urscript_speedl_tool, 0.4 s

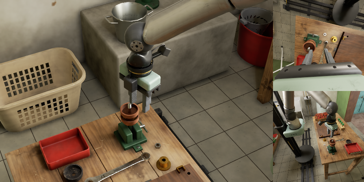R 5 792 822, -1 100 0, 71 1 -71, 40. Camera 973, 0 67 74, 100 0 0

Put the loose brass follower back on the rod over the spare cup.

speedl(in_tool([-0.008, 0.180, 0.084, 0.00, 0.01, -0.44]), a=5)
rq_move(162)
